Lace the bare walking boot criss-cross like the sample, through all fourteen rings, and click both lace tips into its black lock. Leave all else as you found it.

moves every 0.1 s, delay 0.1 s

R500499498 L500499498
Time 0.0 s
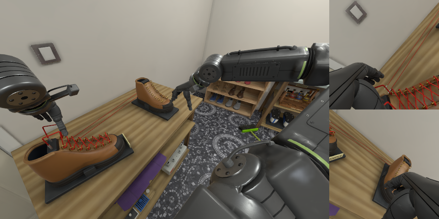C537 R520577359500600500431500573080t513490603i518589604m503590605r489590602l476588586e595519298 L421567318500600500569500428081t513510603i518411604m503410605r489410602l476412586e409511231 E456537

R500497498 L500497498
R500491498e500492501 L500491498e500492501
R500485499e500486501 L500485499e500486501
R500484499e499483502 L500484499e500484501
R500490498 L500490498
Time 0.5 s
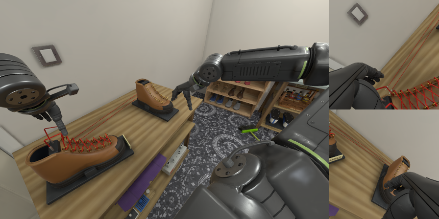C537 R520576359500600500431500573080t513490603i518589604m503590605r489590602l476588586e595519297 L421566318500600500569500428081t513510603i518411604m503410605r489410602l476412586e409512231 E456537

hold
hold
L500499499
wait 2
B500499500
R500499499 B501495501
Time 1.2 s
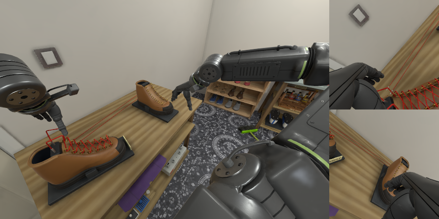C537 R520576359500600500431500573080t513490603i518589604m503590605r489590602l476588586e595518298 L421566318500600500569500428081t513510603i518411604m503410605r489410602l476412586e409511231 E456537

B503488502
B504481503
B506474504
B507468505
B509462506
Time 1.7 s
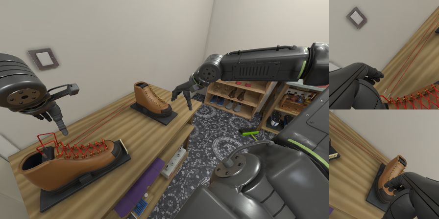C537 R521576360500600500431500573080t513490603i518589604m503590605r489590602l476588586e595519297 L422566319500600500569500428081t513510603i518411604m503410605r489410602l476412586e408511230 E456537

B510457507
B511452508
B511448509
B512444509
B513441510
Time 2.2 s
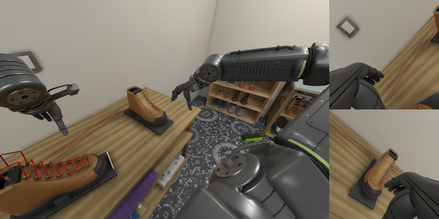C537 R521576359500600500431500573080t513490603i518589604m503590605r489590602l476588586e594519295 L422566318500600500569500428081t513510603i518411604m503410605r489410602l476412586e407511229 E456537

B514439510
B514437510
B515436510
B515436511
B514437511
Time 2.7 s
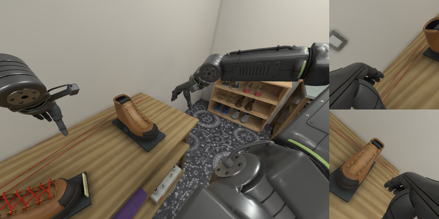C537 R520576359500600500431500573080t513490603i518589604m503590605r489590602l476588586e593519294 L421566318500600500569500428081t513510603i518411604m503410605r489410602l476412586e407511228 E456537

B514438510
B513440510
B513442509
B512446509
B511450508
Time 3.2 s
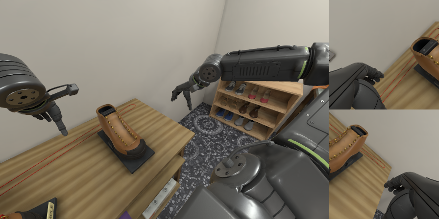C537 R520576359500600500431500573080t513490603i518589604m503590605r489590602l476588586e593518295 L421566318500600500569500428081t513510603i518411604m503410605r489410602l476412586e407511228 E456537

B510455508
B509460507
B508466505
B506472504
B505478504
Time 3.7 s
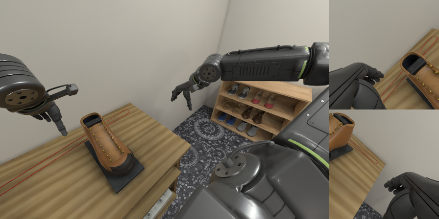C537 R520576359500600500431500573080t513490603i518589604m503590605r489590602l476588586e594518296 L421566318500600500569500428081t513510603i518411604m503410605r489410602l476412586e407511229 E456537

B503485503
B502492501
hold
B500499500
B500498500
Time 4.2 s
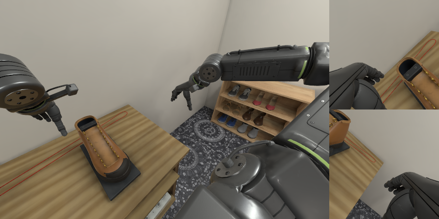C537 R520576359500600500431500573080t513490603i518589604m503590605r489590602l476588586e595518297 L421566318500600500569500428081t513510603i518411604m503410605r489410602l476412586e408511230 E456537

B501497501
B501497501
B501496501
B501494501
B501493501
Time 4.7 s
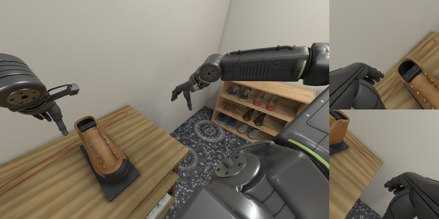C537 R520576359500600500431500573080t513490603i518589604m503590605r489590602l476588586e595518297 L421566318500600500569500428081t513510603i518411604m503410605r489410602l476412586e409511231 E456537

B501493501
B502493501
B502492501
B502491501
B502491502
